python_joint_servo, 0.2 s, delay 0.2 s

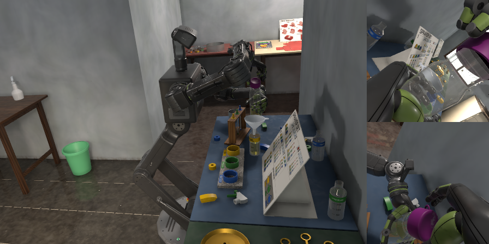R joints 115 17 -84 107 89 -71 51, 393 81 1139, 1 0 -100, 71 71 0, 80, tips 15 -1 124, 23 94 125, 7 94 126, -10 40 66, -22 39 60. L joints 29 41 -33 104 128 -60 19, 372 48 1020, -65 -76 -3, -76 65 3, 26, tips 14 -13 123, 23 -61 127, 4 -47 124, -13 -55 121, -28 -72 109. Torso joints 405. Base. Camera 392 -1496 1642, -23 88 -41, 97 20 -11
right.servo_j([2.011, 0.301, -1.461, 1.864, 1.549, -1.238, 0.882])
right.gripper.move(0.080)
right.move_thumb(0.015, -0.001, 0.124)
right.move_index(0.023, 0.094, 0.125)
right.move_middle(0.007, 0.094, 0.126)
right.move_ring(-0.010, 0.040, 0.066)
right.move_little(-0.022, 0.039, 0.060)
left.servo_j([0.506, 0.712, -0.581, 1.819, 2.240, -1.041, 0.325])
left.gripper.move(0.026)
left.move_thumb(0.014, -0.013, 0.123)
left.move_index(0.023, -0.061, 0.127)
left.move_middle(0.004, -0.047, 0.124)
left.move_ring(-0.013, -0.055, 0.121)
left.move_little(-0.028, -0.072, 0.109)
torso.move(0.405)
base.move(0.000, 0.000, 0.000)

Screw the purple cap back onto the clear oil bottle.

right.servo_j([1.808, 0.294, -1.305, 1.627, 1.937, -1.248, -0.188])
right.move_thumb(0.015, -0.002, 0.124)
right.move_index(0.024, 0.094, 0.125)
right.move_ring(-0.010, 0.040, 0.065)
right.move_little(-0.021, 0.039, 0.060)
left.servo_j([0.510, 0.715, -0.581, 1.824, 2.239, -1.041, 0.330])
left.gripper.move(0.011)
left.move_thumb(0.018, -0.048, 0.116)
left.move_index(0.019, -0.030, 0.115)
left.move_middle(0.004, -0.043, 0.123)
left.move_ring(-0.012, -0.053, 0.120)
left.move_little(-0.028, -0.071, 0.109)
torso.move(0.404)
